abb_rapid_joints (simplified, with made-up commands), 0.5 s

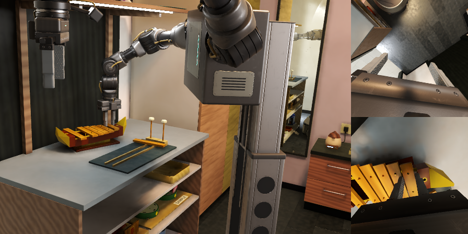R joints 78 69 -113 73 -55 5 -27, 425 -626 92, 0 0 -100, -83 -56 0, 30. L joints -38 138 44 102 -75 34 139, 497 393 467, 0 0 -100, 0 100 0, 110. Torso joints 777. Base. Camera 350 1194 588, -14 -96 -24, -99 13 5
T_ROB_R: MoveAbsJ [77.9,68.5,-113.3,73.5,-55.5,5.0,-26.8], v10, fine, tool0;
T_ROB_R: g_MoveTo 29.6;
T_ROB_L: MoveAbsJ [-38.5,138.4,43.5,101.6,-75.5,33.7,138.9], v10, fine, tool0;
T_ROB_L: g_MoveTo 110.0;
Set_torso [777.3];
Set_base [0.0,0.0,0.0];

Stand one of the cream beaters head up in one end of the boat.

T_ROB_R: MoveAbsJ [79.9,70.2,-112.8,76.1,-57.7,4.0,-26.5], v30, fine, tool0;
T_ROB_R: g_MoveTo 37.0;
T_ROB_L: MoveAbsJ [-38.4,138.3,43.5,101.7,-75.5,33.7,139.0], v10, fine, tool0;
Set_base [-0.1,0.0,0.0];
